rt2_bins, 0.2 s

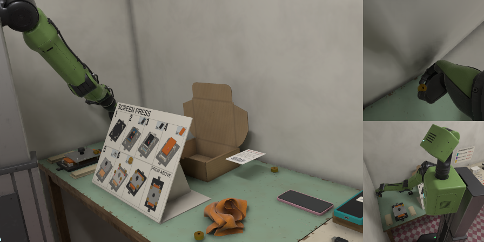R 548 -512 58, 0 -5 -100, 68 -73 3, 16, tips 15 32 124, 23 64 125, 5 63 125, -10 43 56. Base. Camera -1203 -155 528, 90 -35 -26, -39 -92 -10

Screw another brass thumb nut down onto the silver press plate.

0 128 128 128 128 128 128 250 128 128 128 128 128 128 128 128 128 128 128 128 128 128 128
